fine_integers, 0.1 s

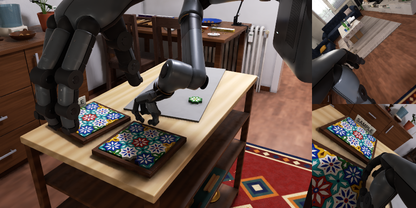R 489 -84 821, 1 -2 -100, 82 -57 2, 7, tips 17 29 108, 25 59 110, 6 45 63, -13 42 57. L 428 444 1161, 0 1 -100, -49 -87 0, 96, tips 17 13 122, 29 -106 123, 6 -107 125, -18 -107 121. Base. Camera 315 716 1285, 16 -89 -44, -99 -17 -1
48873,-8355,82096,27704,14437,-10,681,1725,2887,10784,2503,5907,10951,560,4527,6333,-1345,4172,5680,42842,44365,116150,-30328,8020,50,9600,1687,1265,12196,2906,-10599,12349,560,-10691,12459,-1799,-10702,12099,0,0,0

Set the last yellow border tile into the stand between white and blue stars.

48727,-11558,83203,28190,13462,-23,1559,1725,2287,10884,2603,6807,10951,560,4427,7033,-1345,4072,6180,42833,44330,116188,-30323,8018,49,9600,1684,1263,12196,2906,-10598,12349,560,-10690,12459,-1799,-10702,12099,0,-1,2
